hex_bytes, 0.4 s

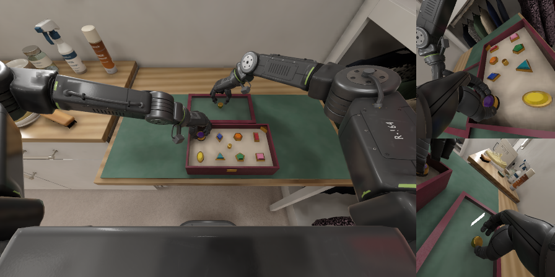R 53 478 495, 0 100 0, -96 0 26, 30, tips 13 18 104, 20 60 105, 5 61 105, -8 34 55, -18 33 50. L -26 466 315, 3 100 1, -87 3 -49, 25, tips 13 -20 104, 20 -57 106, 6 -59 105, -8 -35 47, -18 -35 43. Base. Head 0 57. Camera 539, 0 84 54, 100 0 0

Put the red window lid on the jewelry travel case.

8057FB8A98078067FDC917FB8258008007B48018007C2800800800800800800800803805856800800800DEC8008008008008008008008008007FB7EF7F6800800800800800800800800
